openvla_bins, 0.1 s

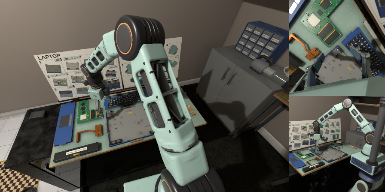R -233 73 774, 0 70 72, 20 -71 68, 100. Base. Camera 685, 0 -69 -72

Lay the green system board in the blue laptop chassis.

118 128 128 128 111 112 185 128 128 128
